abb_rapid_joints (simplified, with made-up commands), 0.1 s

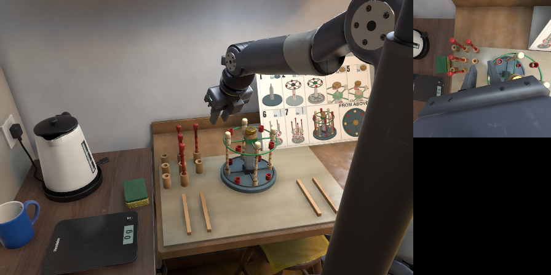R joints -38 27 81 0 43 -1, 499 342 207, 38 30 -88, 62 -79 0, 27. Torso joints 472. Base. Camera -265 261 623, 84 13 -53, 14 -99 -2
MoveAbsJ [-37.8,26.9,81.0,0.2,43.4,-0.6], v10, fine, tool0;
g_MoveTo 27.1;
Set_torso [472.0];
Set_base [0.0,0.0,0.0];

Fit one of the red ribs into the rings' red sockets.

MoveAbsJ [-39.5,34.7,69.2,-0.4,49.1,0.4], v500, fine, tool0;
